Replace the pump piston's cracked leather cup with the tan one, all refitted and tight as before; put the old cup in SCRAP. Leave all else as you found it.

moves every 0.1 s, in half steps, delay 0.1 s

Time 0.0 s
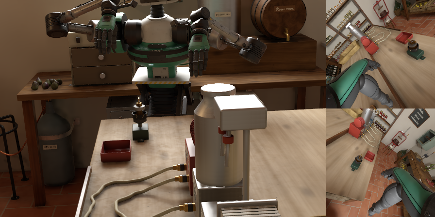C517 R442584744500600500484500401096t515488623i521606624m504606625r487607622l472604602e376565808 L525602712500600500516500599096t515512623i521394624m504394625r488393622l472396602e591597775

hold
B502497501
B507489503
B514477507
B521466510
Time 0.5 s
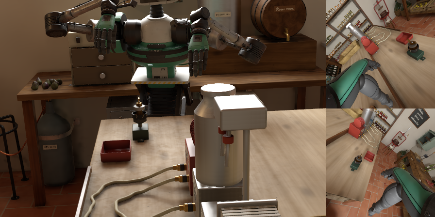C517 R441584743499600499484499401096t515488623i521606624m504606625r487607622l472604602e374565807 L524602712500600499515501599096t515512623i521394624m504394625r488393622l472396602e590597774

B527458512
B532452513
B534448515
B534447516
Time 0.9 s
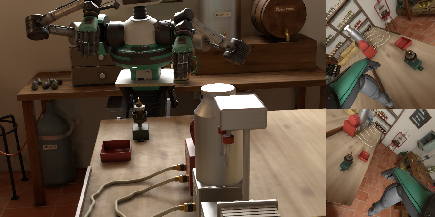C517 R423584731500600500488500401096t515488623i521606624m504606625r487607622l472604602e357565795 L507602704500600500512500599096t515512623i521394624m504394625r488393622l472396602e574597770

B533449516
B531452514
B526459512
B521468509
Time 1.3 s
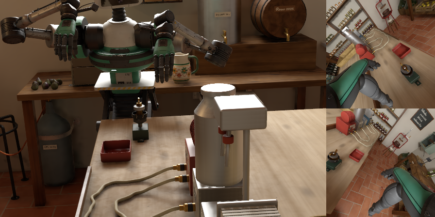C517 R405584718500600500493500400096t515488623i521606624m504606625r487607622l472604602e336565778 L490602694501600500507500600096t515512623i521394624m504394625r488393622l472396602e553597763

B514478506
B507489503
hold
R507496506 L507498506
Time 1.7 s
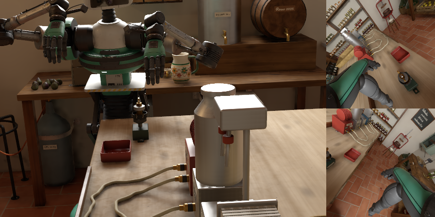C517 R398584712500600500494500400096t515488623i521606624m504606625r487607622l472604602e326565770 L483602690501600500506500600096t515512623i521394624m504394625r488393622l472396602e544597759

hold
hold
hold
hold
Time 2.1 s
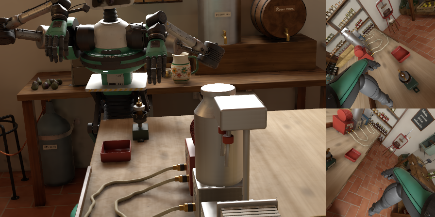C517 R399584713500600500494500400096t515488623i521606624m504606625r487607622l472604602e326565770 L484602690500600500506500600096t515512623i521394624m504394625r488393622l472396602e544597759

hold
hold
hold
R500498500e500504498 L500496500e499504496
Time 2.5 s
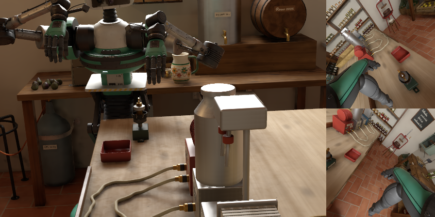C517 R399584713500600500494500400096t515488623i521606624m504606625r487607622l472604602e326565770 L484602690500600500506500600096t515512623i521394624m504394625r488393622l472396602e544597759

Re501510494 Le498510489
R500496502e504518491 Le495518485
Re505522487 Le494524480
Re506524485 Le493526476
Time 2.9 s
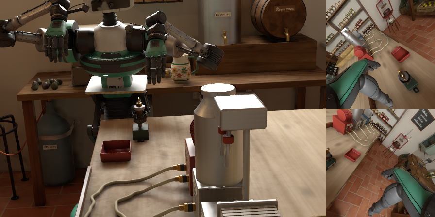C517 R399584713500600500494500400096t515488623i521606624m504606625r487607622l472604602e327567769 L484602690500600500506500600096t515512623i521394624m504394625r488393622l472396602e544599758

R500500500e508526483 Le492528473
Re508526483 Le492526473
R500498502e507524485 Le491524477
R500500502e505520487 L500500502e492520480
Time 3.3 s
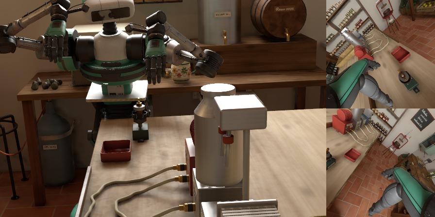C517 R399584713500600500494500400096t515488623i521606624m504606625r487607622l472604602e328573765 L484602690500600500506500600096t515512623i521394624m504394625r488393622l472396602e542605752

Re504512491 Le495514487
R500502500 L500502500
hold
hold
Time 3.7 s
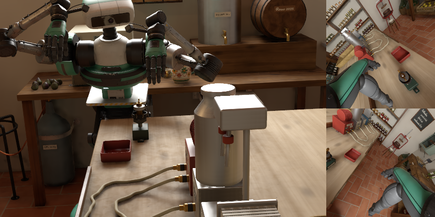C517 R399584713500600500494500400096t515488623i521606624m504606625r487607622l472604602e329576763 L484601690500600500506500600096t515512623i521394624m504394625r488393622l472396602e541608749

L500502502
hold
R500500500
hold
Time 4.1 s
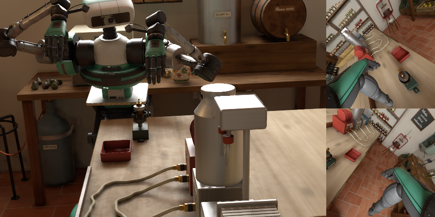C517 R399584713500600500494500400096t515488623i521606624m504606625r487607622l472604602e329576763 L484602690500600500506500600096t515512623i521394624m504394625r488393622l472396602e541608749

Ri501500500r500489501l500498501
Ri502500500m501500500r500458494l502476507
Ri502500500m502500500r502437467l506446496
Rm502500500r503452448l507440468
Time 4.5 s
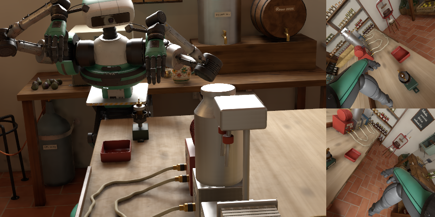C517 R399584713500600500494500400096t515488623i523605624m505606625r487574619l473587608e329576763 L484602690500600500506500600096t515512623i521394624m504394625r488393622l472396602e541608749

Rl504464455
Rr501497481l501491466
Rl500501488
Rr500500495l501500495
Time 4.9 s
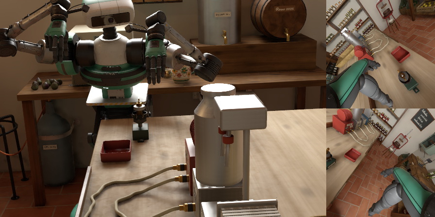C517 R399584713500600500494500400096t515488623i523606624m506606625r490539570l478538564e329576763 L484602690500600500506500600096t515512623i521394624m504394625r488393622l472396602e541608749

Rr500501496l501501497
Rl500501497 Li501500500r500511501l500502501
Li502500500m501500500r500542494l502524507
Li502500500m502500500r502563467l506554496
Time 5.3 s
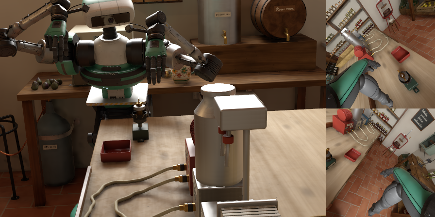C517 R399584713500600500494500400096t515488623i523606624m506606625r490540566l479539560e329576763 L484602690500600500506500600096t515512623i522395624m504394625r487402622l472398604e541608749

Lr503549448l507560468
Ll504536455
Ll501509466
Ll500499487
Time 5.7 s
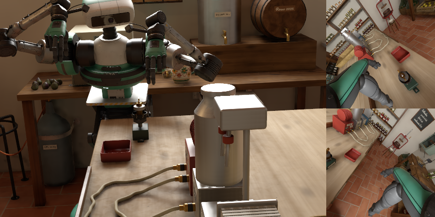C517 R399584713500600500494500400096t515488623i523606624m506606625r490540566l478539560e329576763 L484602690500600500506500600096t515512623i523394624m506394625r490461572l478463569e541608749

Lr500499495l501500495
R507500497500496500500 L509500504500506500500l501500497
R520500494500492500500i500498501 L520500511500512500500i500502501e531488527
R540500487500488500500t500506501i500491501m500494500 L540498521500518500500t500494501i500509501m500506500l500499499e549486548
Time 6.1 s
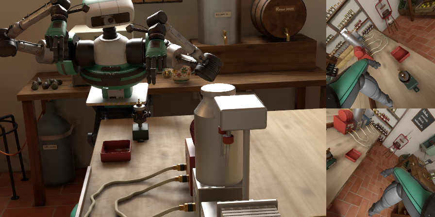C517 R400584712500600500496500400096t515488623i523605624m506606625r490540566l478539560e329576763 L485602691500600500509500600096t515512623i523395624m506394625r490460566l479462560e542608750

R562498479500486500500t500511501i500486501m500488500 L562498533500520500500t500489501i500514501m500512500e555492564
R580498473500486500500t500512501i501488500m500488500 L581504539502518502500t500489501i501512500m500512500e563496586
R591500469500488500500t500512500i501490500m500488500 L594510546502518502500t500488500i501510500m500512500
R596500466500488500500t500512500i500489500m500488500 L594522546500520500500t500488500i500511500m500512500
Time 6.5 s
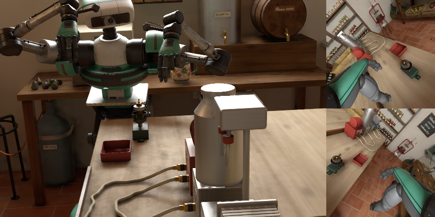C517 R414584707499600500506500400077t515500624i524590626m506594625r490540566l478539560e337574756 L499603698500600500522500598078t515501624i524410626m506406625r490460566l479461560e553606764

R596500466500488500500t500513500i500489500m500488500 L582538543500520500500t500488500i500510500m500512500
R595502468498488498500t500505500i500499500m500498500 L564544535500518500500t500494500i500501500m500502500
R594504466498488498500t501519498i499492499m500492498r500500498l500500498e574488474 L544538524500518500500t501480498i499508499m500508498r500500498l500500498e509424605
R592516465498488498500t500502500i500498500m500496500r499500500l501500500e573496476 L528526512500514500500t500498500i500502500m500504500r499500500l500501500
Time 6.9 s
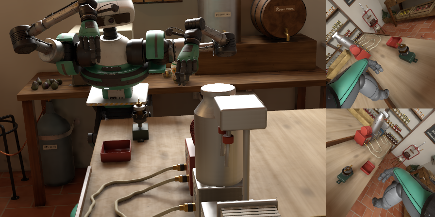C517 R435585700499600500515501401055t515512624i524581626m506583625r490540566l478539560e354571747 L515611706501600500536500593055t515488624i524418626m506417625r490460566l479461560e564593794

R592536465498488498500t500509499i500493499m500493499r500500499l501500500e571504477 L514512503t500491499i500507499m500507499r499500500l500500499
R585556468500486498500t499495501i500502500m500500501r500500501 Lt499506501i500498500m500500501r500500501l500500501
R576568472500486498500i500502500 Li500498500
R571576475498488500500
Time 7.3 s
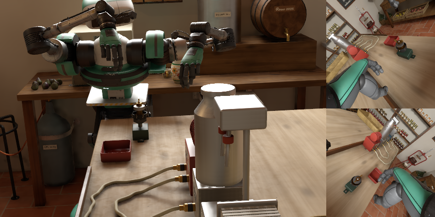C517 R454593693499600501524501403043t515519624i523577625m506577625r490540566l479539559e369572742 L518613707500600500541500591044t515482624i523423625m506423625r490460566l478461559e564589801

R571578475498488500500t500498500 Lt500502500
R563568477498488498500
R545552482498488498500
R525532489498490498500
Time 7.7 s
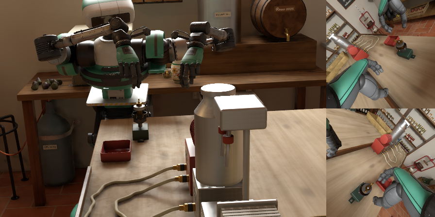C517 R468609688499600500533501406047t515516625i524578625m506578625r490540566l479539559e380579739 L518613707500600500541500591049t515485625i523422625m506422625r490460566l478461560e564589801

hold
R500502500
hold
R500500500
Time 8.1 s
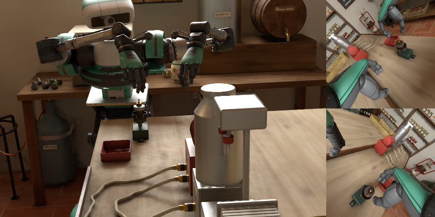C517 R470611687500600500536500407048t515515625i524578625m506578625r490540566l479539559e382582738 L518613707500600500541500591049t515485625i524422625m506422625r490460566l478461560e564589801

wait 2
R522508486
R541518472e551492503
R543532473e546488506
R529540482500500500500e530498503
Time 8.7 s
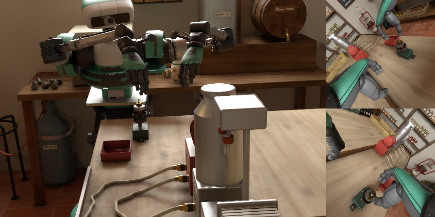C517 R474614685500600500536500407048t515515625i524578625m506578625r490540566l479539559e387582738 L518613707501600500541500591049t515485625i523422625m506422625r490460566l478461560e564589801

R512544491
R500542498
R492530508
R486516517
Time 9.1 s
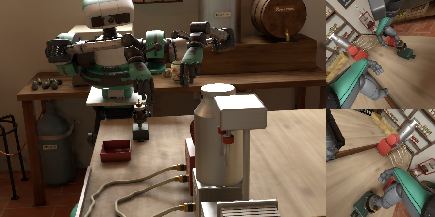C517 R478622682500600500536500407048t515515625i524578625m506578625r490540566l479539559e390583738 L518613707500600500541500591049t515485625i523422625m506422625r490460566l478461560e564589801

R480506518
R475500513e472510496
R470498504
R472500496
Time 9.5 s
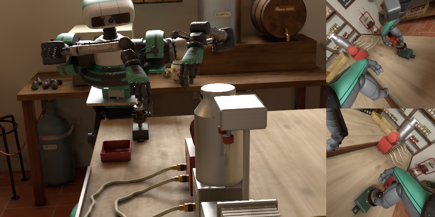C517 R474625685500600500536500407047t516517625i524578625m506578625r490540566l479539559e384585738 L518613707500600500541500591049t515485625i523422625m506422625r490460566l478461560e564588801

R482500496t498498500
hold
hold
Rt497499499
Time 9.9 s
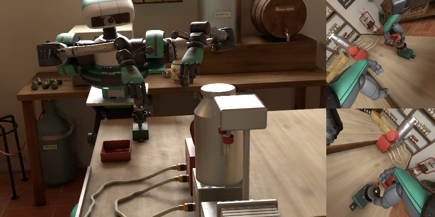C517 R470625685500600500536500407048t517515625i524578625m506578625r490540566l479539559e381586737 L518613707500600500541500591049t515485625i523422625m506422625r490460566l478461560e564588801

R496498499
R487498493t497499499
R477498483
R481498465t496501500
R492500453
